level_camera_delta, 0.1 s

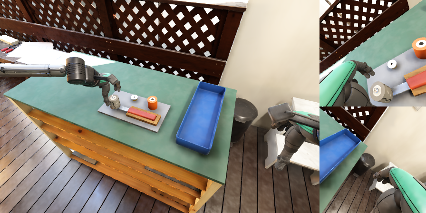R 291 344 190, 0 100 0, 41 0 91, 96, tips 15 -12 123, 21 106 124, 4 106 126, -13 107 122, -28 104 102. L -205 452 481, 0 100 2, -25 2 -97, 76, tips 15 -2 125, 23 -92 125, 6 -93 125, -10 -40 66, -22 -39 59. Base. Camera 541, -1 74 68, 100 1 0

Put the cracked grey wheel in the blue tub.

R500500500t500500500m500500500 L500514499500500500481t500490500i501509501m500512500r500500500l501500500 B500500500
